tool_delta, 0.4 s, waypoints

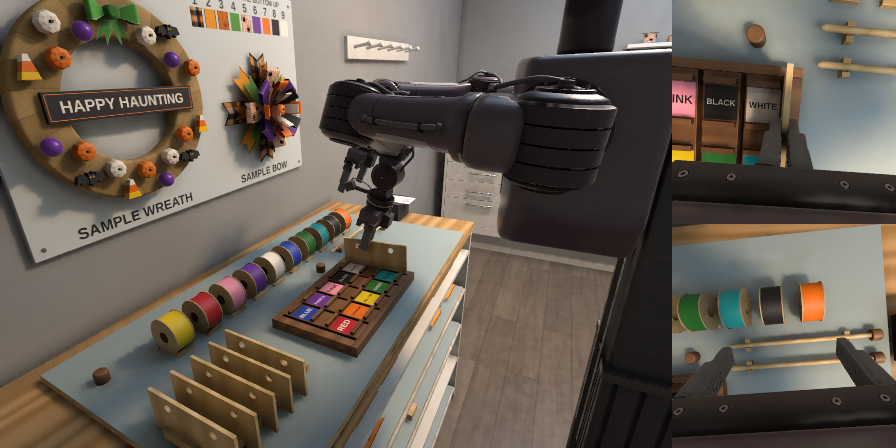R 37 313 1134, -32 93 19, 50 0 87, 110. L 65 426 920, -26 96 15, 50 0 87, 5. Base. Camera 527, -1 37 93, 100 3 0

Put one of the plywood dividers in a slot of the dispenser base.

R500500500500500500500 L497500510500502500495 B500500500
